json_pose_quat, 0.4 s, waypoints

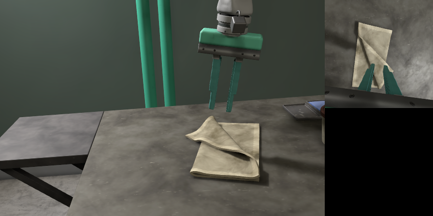R 314 -560 113, -13 -7 -99, -86 -49 15, 27. Camera 735 -1175 389, -66 66 -35, 73 68 -7
{"arm": {"position": [0.314, -0.560, 0.113], "rotation": [0.063, 0.861, -0.503, -0.037], "gripper": 0.027}}

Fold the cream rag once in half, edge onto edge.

{"arm": {"position": [0.227, -0.528, 0.141], "rotation": [0.001, 0.867, -0.498, -0.002], "gripper": 0.030}}
